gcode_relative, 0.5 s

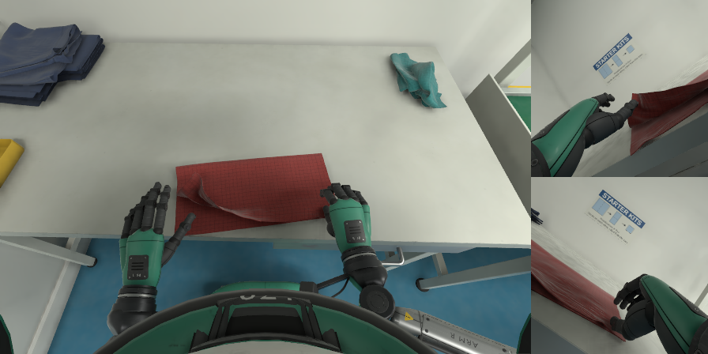R 333 -137 806, 69 8 -72, 72 6 69, 20, tips 13 29 124, 21 65 125, 4 64 126, -13 65 122, -27 67 109. L 283 204 811, 77 1 -64, -64 -2 -77, 43, tips 69 -72 100, 25 -129 110, 4 -132 120, -16 -113 120, -35 -94 106. Base. Head 0 54. Camera 113 0 1303, 50 0 -87, 0 -100 0

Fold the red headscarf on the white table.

T1 G91 G1 X0.0 Y0.0 Z0.0 A0.0 B0.0 C0.0 S31.2
T1 M100 (thumb) 2.7 0.7 0.8
T2 G91 G1 X0.0 Y0.0 Z0.0 A0.0 B0.0 C0.0 S0.0
T2 M100 (thumb) -11.0 11.9 4.5
T2 M100 (index) -9.3 53.2 29.3
T2 M100 (middle) -1.2 70.0 21.1
T2 M100 (ring) 1.7 34.7 12.9
T2 M100 (little) 0.9 9.8 5.0
